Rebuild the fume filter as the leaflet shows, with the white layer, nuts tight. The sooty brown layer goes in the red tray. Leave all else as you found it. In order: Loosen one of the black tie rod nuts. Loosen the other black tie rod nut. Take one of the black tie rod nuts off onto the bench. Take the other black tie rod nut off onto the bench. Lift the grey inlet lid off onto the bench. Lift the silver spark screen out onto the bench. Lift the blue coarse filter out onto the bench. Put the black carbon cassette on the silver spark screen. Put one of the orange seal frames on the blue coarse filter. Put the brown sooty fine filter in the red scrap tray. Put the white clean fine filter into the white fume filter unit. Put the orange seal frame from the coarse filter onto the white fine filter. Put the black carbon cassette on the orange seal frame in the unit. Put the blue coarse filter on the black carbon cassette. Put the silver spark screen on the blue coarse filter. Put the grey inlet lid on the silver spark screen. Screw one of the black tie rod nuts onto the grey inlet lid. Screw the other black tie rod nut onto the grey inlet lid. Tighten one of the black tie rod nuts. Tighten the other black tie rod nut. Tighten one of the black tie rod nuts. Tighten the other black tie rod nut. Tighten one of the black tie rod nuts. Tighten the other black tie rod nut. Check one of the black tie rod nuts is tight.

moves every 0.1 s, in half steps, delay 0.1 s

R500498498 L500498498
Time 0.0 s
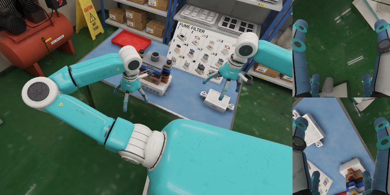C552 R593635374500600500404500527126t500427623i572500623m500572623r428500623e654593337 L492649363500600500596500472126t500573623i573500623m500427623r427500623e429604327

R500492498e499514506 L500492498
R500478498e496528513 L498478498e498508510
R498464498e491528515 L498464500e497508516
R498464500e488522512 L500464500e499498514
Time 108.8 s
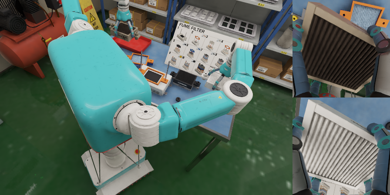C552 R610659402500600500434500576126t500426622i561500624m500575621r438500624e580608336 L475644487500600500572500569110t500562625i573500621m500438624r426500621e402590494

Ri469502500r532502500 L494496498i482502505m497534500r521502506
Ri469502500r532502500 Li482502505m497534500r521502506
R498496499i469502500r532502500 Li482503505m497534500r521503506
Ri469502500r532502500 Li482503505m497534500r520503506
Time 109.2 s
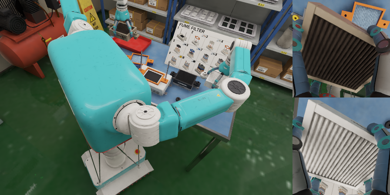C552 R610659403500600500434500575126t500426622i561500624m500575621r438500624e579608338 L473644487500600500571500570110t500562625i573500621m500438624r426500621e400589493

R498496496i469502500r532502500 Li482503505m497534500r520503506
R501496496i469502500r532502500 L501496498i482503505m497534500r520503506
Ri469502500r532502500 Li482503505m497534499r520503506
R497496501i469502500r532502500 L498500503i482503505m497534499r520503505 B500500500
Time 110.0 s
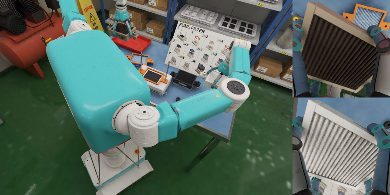C552 R609658403500600500433500575126t500426622i561500624m500575621r438500624e579608338 L472646490500600500571500570110t500562625i573500621m500438624r426500621e400590493

R499496502i469503500r532503500 L512552580t499486502i482503505m497534499r520503506
Ri469503500r532503500 L511554584t499486502i482503505m497534499r520503506
Ri469503500r532503500 L513556585t499486502i482503505m497534499r520503506
Ri469503500r532503500 L515556587501502498500t499486502i482503505m497534499r520503506
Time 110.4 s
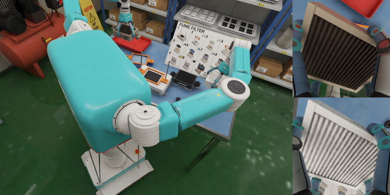C552 R609659404500600500433500575126t500426622i561500624m500575621r438500624e579608338 L476657506500600500571500570110t500562625i573500621m500438624r426500621e404596496

Ri469503500r532503500 L515556587t499486502i482503505m497534499r520503506
Ri469503500r532503500 L513554585t499486502i482503505m497534499r520503506
Ri469503500r532503500 L513554585t499486502i482503505m497533499r520503506
Ri469503500r532503500 L515554587t499485502i482503505m497533499r520503506
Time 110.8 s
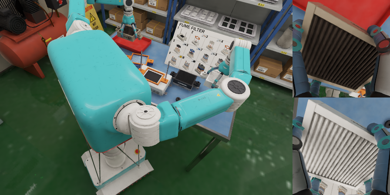C552 R610659404500600500433500575126t500426622i561500624m500575621r438500624e579608338 L480670525500600499572500569110t500562625i573500621m500438624r426500621e412605500

Ri469503500r532503500 L516554585503502499500t499485502i482503505m497533499r520503506
Ri469503500r532503500 L515554579t499485502i482503505m497533500r520503506
Ri469503500m501477507r532503500 L512554568t499485502i482503505m497533500r520503506
Ri469503500m501477507r532503500 L510554547t499485502i482503505m497533500r520503506
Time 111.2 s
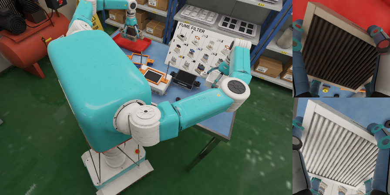C552 R610659404500600500433500575126t500426622i561500624m500575621r438500624e579608338 L483683543500600500573501569110t500562625i573500621m500438624r426500621e424615502

Ri469503500m501477507r532503500 L505556525t499485502i482503505m497533499r520503506
Rt500516505i469503500r532503500 L501554510t499485502i482503505m497533500r520503506
Ri469503500r532503500 L499546502t499485502i482503505m497533500r520503506
Ri469503500r532503500 L500534500t499485502i482503505m497533500r521503506
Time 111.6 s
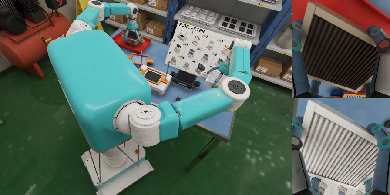C552 R610659404500600500433500575126t500426622i561500624m500575621r438500624e579608338 L484696550500600500573500569110t500562625i573500621m500438624r426500621e433623502

Ri469503500r532503500 L500522500t499485502i482503505m497533500r521503506
Ri469503500r532503500 L498510499t499485502i482503505m497533500r520503506
Ri469503500r532503500 L498502499t499485502i482503505m497533500r520503506
Ri469503500r532503500 Lt499485502i482503505m497533500r520504506
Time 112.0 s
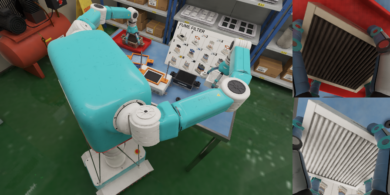C552 R610659404500600500433500575126t500426622i561500624m500575621r438500624e579608338 L484702550500600500573500569110t500562625i573500621m500438624r426500621e435627501

Ri469503500r532503500 Lt499485502i482504505m497533500r521504506
Ri469503500r532503500 Lt499485502i482504505m497533500r520504506
Ri469504500m501477506r532504500 Lt499485502i482504505m497533500r520504506
Ri469504500m501477506r532504500 Lt499485502i483504505m497533500r520504506
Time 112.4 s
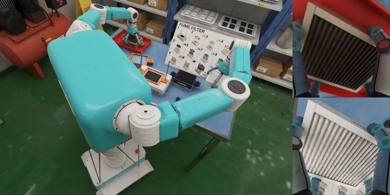C552 R610659404500600500433500575126t500426622i561500624m500575621r438500624e579608338 L484702550500600500573500569110t500562625i573500621m500438624r426500621e435627501

Ri468504500m501477506r532504500 L501496498t499485502i483504505m497533500r520504506
Ri468504500m501478506r533504500 Lt499485502i483504505m497533500r520504506
Ri468504500m501478506r533504500 Lt499485502i483504505m497533500r520504506
Ri468504500r532504500 Lt499485502i483504505m497533500r520504506
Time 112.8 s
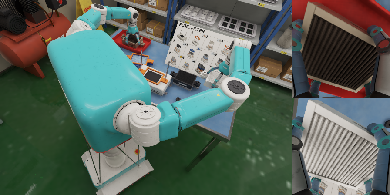C552 R610659404500600500433500575126t500426622i561500624m500575621r438500624e579608338 L485702550500600500573500569110t500562625i573500621m500438624r426500621e435627501

Ri468504500r532504500 Lt499485502i483504505m497533500r520504506
Ri468504500r532504500 Lt499489502i487503504m497525501r515503505
Ri468504500r533504500 Lt500496501i496501502m499508501r505501502
Ri468504500r533504500 L498496499500498500500t500501500i501500500m500499500r499500500
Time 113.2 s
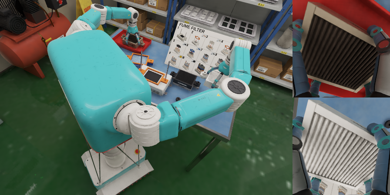C552 R610659404500600500433500575126t500426622i561500624m500575621r438500624e579608338 L485702550500600500573500569110t500562625i573500621m500438624r426500621e435627501

Ri468504500r533504500 Lt500502500i502500500m500498500r498500500
Ri468504500r533504500 Lt500503500i502500500m500497500r497500500
Ri468504500r533504500 L498496499501502498500t500504500i503500499m500497500r497500499
Ri468504500r533504500 L498496499t500514494i509500495m500485495r492500495
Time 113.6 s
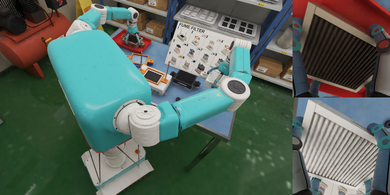C552 R610659404500600500433500575126t500426622i561500624m500575621r438500624e579608338 L485702550500600500572500569116t500565625i577500620m500435624r422500620e435627501

Ri468504500r533504500 L498488499500504500500t500514494i507500496m500485495r494500496
Ri468504500r533504500 L498476499500506500500t500512494i503500498m500488495r497500498
Ri468504500r533504500 L498460499500506500500i499500500m500494497r501500500
Ri468504500r533504500 L496448495500506500500r502500501
